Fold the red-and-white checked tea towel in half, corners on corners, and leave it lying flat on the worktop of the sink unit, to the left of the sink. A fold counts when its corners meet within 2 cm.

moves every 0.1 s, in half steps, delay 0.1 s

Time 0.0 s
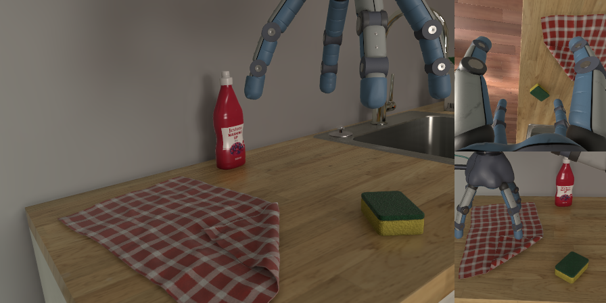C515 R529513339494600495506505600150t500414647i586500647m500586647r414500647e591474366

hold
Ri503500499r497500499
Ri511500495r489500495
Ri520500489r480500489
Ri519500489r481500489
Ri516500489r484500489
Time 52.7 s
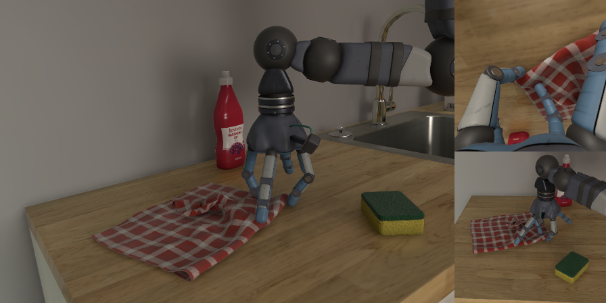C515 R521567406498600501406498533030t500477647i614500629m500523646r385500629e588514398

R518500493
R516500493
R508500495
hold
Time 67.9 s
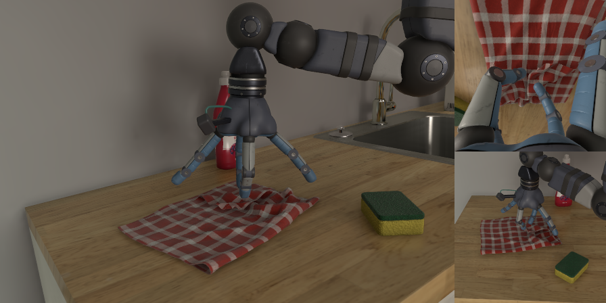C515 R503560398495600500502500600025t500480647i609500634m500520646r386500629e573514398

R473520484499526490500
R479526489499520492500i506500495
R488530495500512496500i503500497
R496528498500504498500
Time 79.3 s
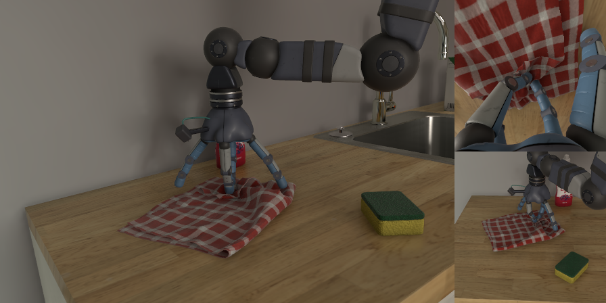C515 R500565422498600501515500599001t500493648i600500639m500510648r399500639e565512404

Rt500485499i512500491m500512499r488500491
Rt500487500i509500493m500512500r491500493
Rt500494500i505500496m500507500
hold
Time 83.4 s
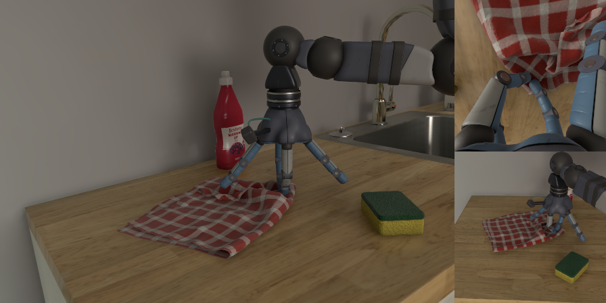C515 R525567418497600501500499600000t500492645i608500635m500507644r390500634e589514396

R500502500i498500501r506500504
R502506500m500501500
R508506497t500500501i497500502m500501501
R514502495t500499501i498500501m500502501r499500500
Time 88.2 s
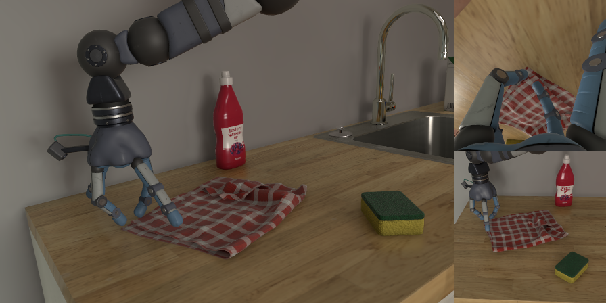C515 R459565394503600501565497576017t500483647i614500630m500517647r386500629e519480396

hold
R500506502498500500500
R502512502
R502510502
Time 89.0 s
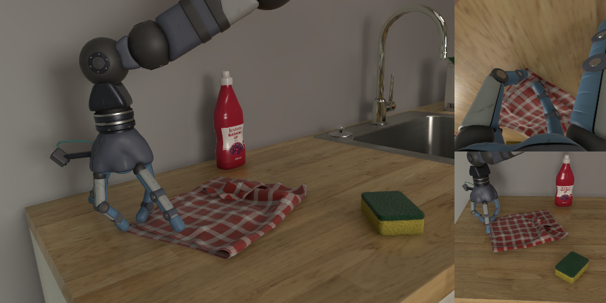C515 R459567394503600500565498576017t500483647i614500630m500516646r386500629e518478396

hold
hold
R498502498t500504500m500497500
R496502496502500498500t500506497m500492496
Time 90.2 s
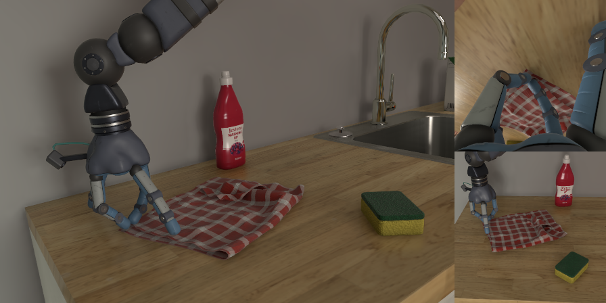C515 R458568393505600500565497576000t500492644i611500632m500505642r388500632e512469395

R500492500500490500500m500513505e530546500
R502484500500482500500t500492503i504500497
R506484504498474500500i502500499
R507486508498468500500t500499501i501500499
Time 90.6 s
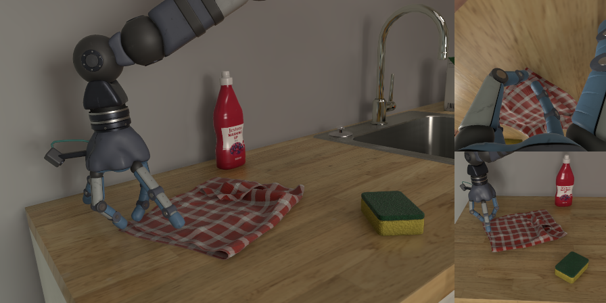C515 R458565393505600500557497582016t500484646i614500630m500516646r385500629e518479396

R507492510498466500500
R504496506498464500500
R504498506498464500500
R508500505498466500500
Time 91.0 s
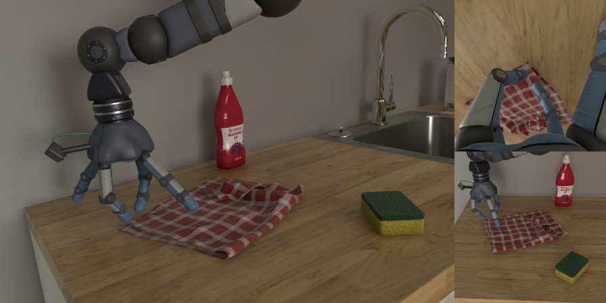C515 R460564395504600500533499594018t500483647i614500629m500517646r385500629e521482397

R509500509500466500500
R509500509500464500500
R507500508498464500500
R507500510498466500500i500500501
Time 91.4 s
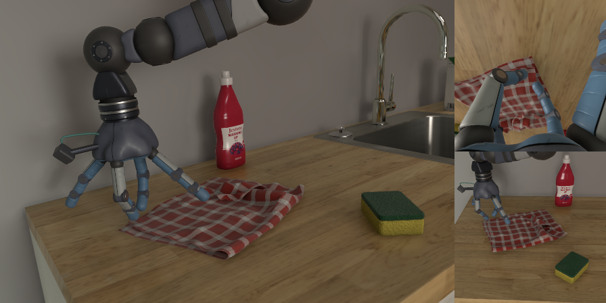C515 R461564397504600500503500600018t500483647i614500629m500517646r385500629e524485397

R509500507498464498500
R509500507498464498500
R507500510498466500500
R509500509498466500500
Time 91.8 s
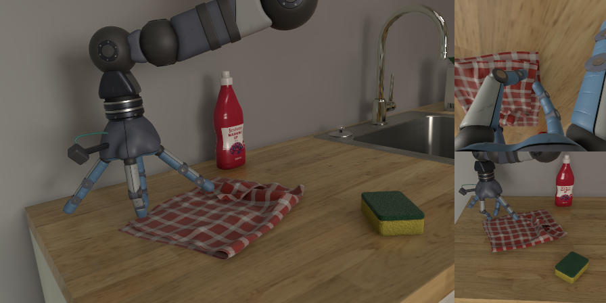C515 R463563399505600500480501598018t500483647i615500629m500517646r385500629e526487399

R509500507500464500500e512510493
R507500508500464500500e511510489
R508500505498464500500e510508493
R507500510498466500500e506504496
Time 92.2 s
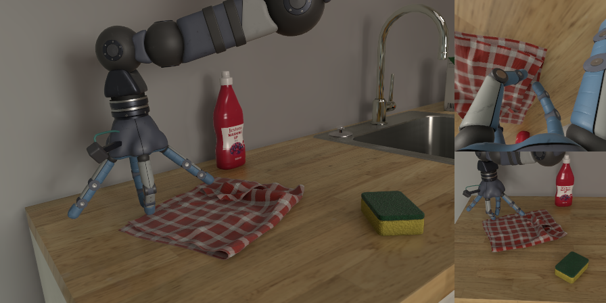C515 R465563400504600500454502589018t500483647i614500630m500517646r385500629e528489398

R504502506498466500500e502500496
R502504506498464500500e500498496
R505504508498464500500e502500496
R509506507498466500500e504502500
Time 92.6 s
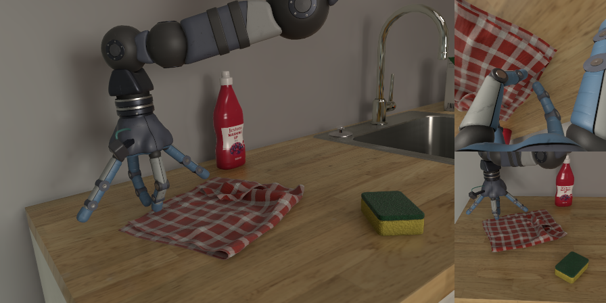C515 R466563402504600500432503573018t500483647i614500630m500517646r385500629e529490398

R507508508500474500500
R505510508500480500500
hold
R502502502
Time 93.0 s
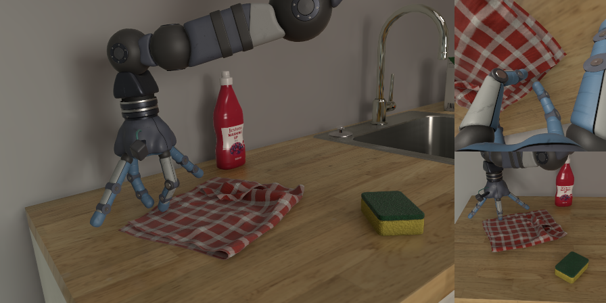C515 R468565404504600500420503559018t500483647i614500630m500517646r385500629e530491398

R500500500500500500500
hold
hold
R500502502e505502510
Re505498514
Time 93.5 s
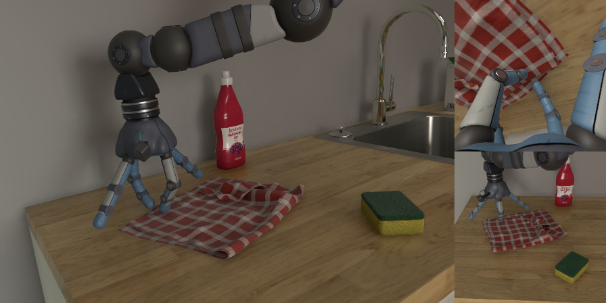C515 R468565404504600500420503559018t500483647i614500630m500517646r385500629e530491399

hold
R500498498e500490506
Re498486504
hold
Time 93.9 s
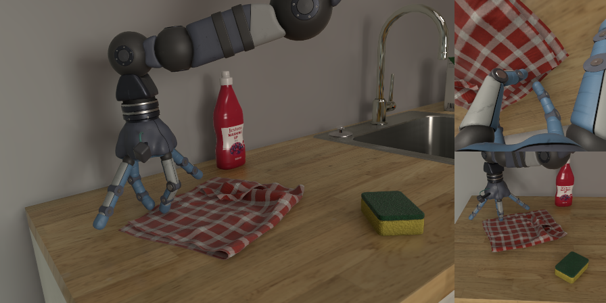C515 R468565404504600500420504559018t500483647i614500630m500517646r385500629e530489400

Re498488502
hold
Re498488502
hold
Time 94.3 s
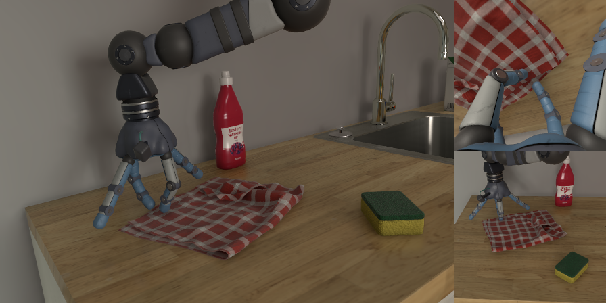C515 R468565404504600500420504559018t500483647i614500630m500517646r385500629e530486401

R500498500
hold
hold
R498504500
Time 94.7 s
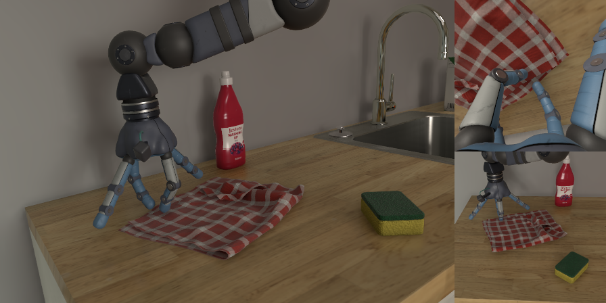C515 R468565404504600500420503559018t500483647i614500630m500517646r385500629e530486400

R498510502
R498510502
R498508502
hold
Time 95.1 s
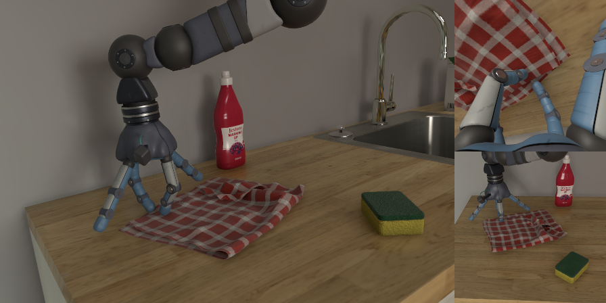C515 R467567404504600500420504559018t500483647i614500630m500517646r385500629e529485401

R498504500
hold
hold
hold
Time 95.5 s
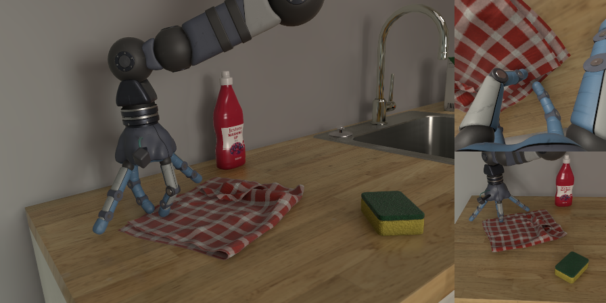C515 R467568404504600500420503559017t500483647i614500630m499517646r385500629e528485401

Rm501500501
hold
R500500500500504498500
R500502498500508496500
R500502498500514496500
R500502498500520498500m501502501
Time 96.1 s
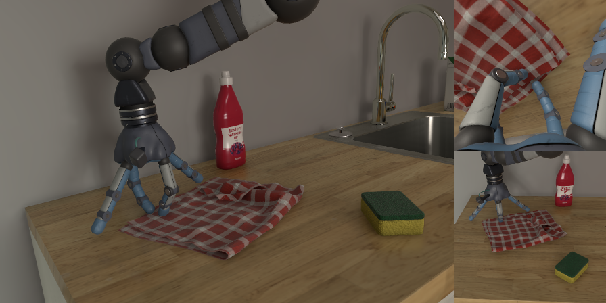C515 R467568404506600500423505564016t500483647i614500630m500516646r385500629e526483401

R498502498500524498500
R498502498502522498500
R500502498502514500500
R500502498500504500500m500503501
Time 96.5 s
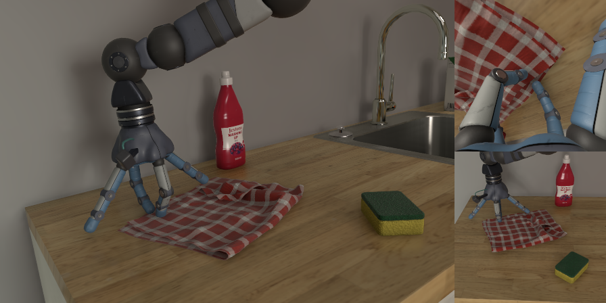C515 R466568403507600500434505575016t500483647i614500630m500516646r385500629e525482401

hold
Rm500503501
Rm501504501
hold
R502502500500502500500m501504502
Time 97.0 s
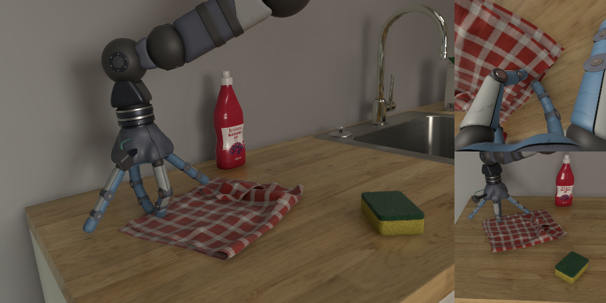C515 R466568403507600500434505575017t500483647i614500630m500516646r385500629e524481401

R502502500500504500500
R500504498500510500500m500504502
R498504498502516500500
R498504498502520498500
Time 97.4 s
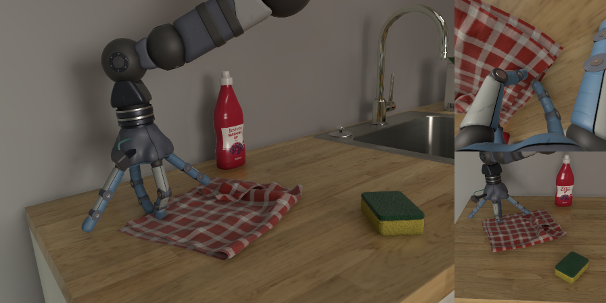C515 R466568403507600500439504579017t500483647i614500630m500516646r385500629e524481401

R500502498502522498500
R500502500500514498500
hold
Rm500504503
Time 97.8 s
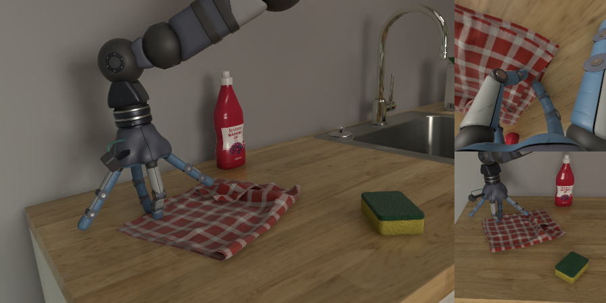C515 R466568403508600499448505585017t500483647i614500630m500517646r385500629e522479401

hold
R502502500
R504490500m501505502
R506474504
R519466515500494504500m500501500
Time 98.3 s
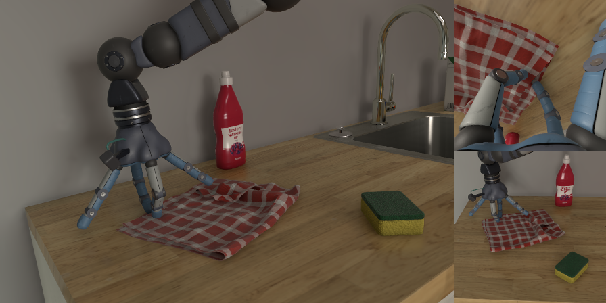C515 R466566403508600499448505585020t500483647i614500630m500520648r385500629e525481401

R534464526500486506500m500497499
R548470533500482506500m500497498
R549472537501482508500
R550476535498482506500
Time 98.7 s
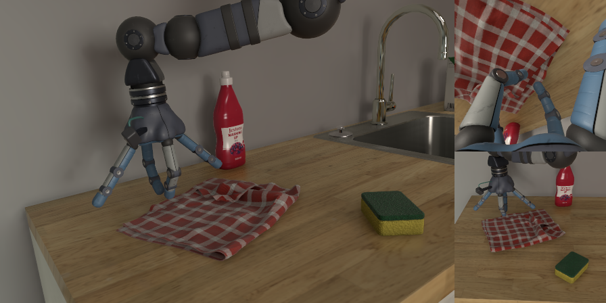C515 R475558410503600500438502578018t500483647i614500630m500518647r385500629e540493403

R544478531500484506500m500499500
R534482526502488506500
R527488518500490504500
R513494509
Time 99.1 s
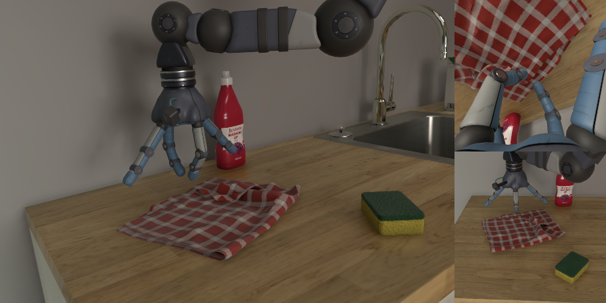C515 R482554415499600500431499572018t500483647i614500630m500517647r385500629e550498404

hold
hold
hold
Rt500486499i499500500m500508499
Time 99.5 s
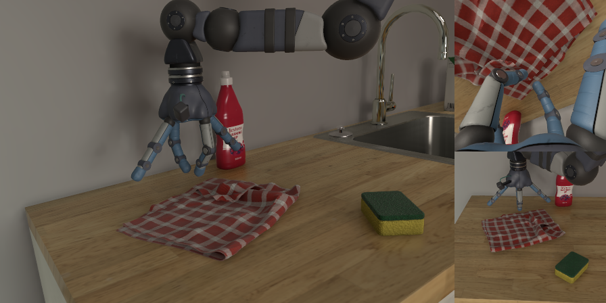C515 R483554416498600500430499571017t500483647i614500630m500517647r385500629e550499404

Rt500481502i489500509m500511501r512500509
Rt500471505m500518505r516500512
Rt500471503i492500506m500518505r516500512
Rt500471500i495500503m500518503r516500509
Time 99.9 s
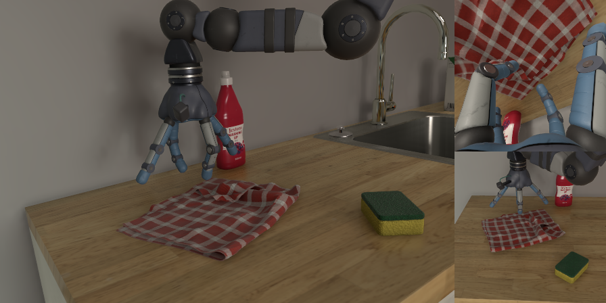C515 R483554416498600500430499571072t500448651i603500639m500536651r400500641e550499404

Rt500470496i496500503m500519502r510500506
Rt500471494i495500503m500519501
Rt500471491i494500503m500519500r505500502
Rt500473487i497500502m500519498r503500501
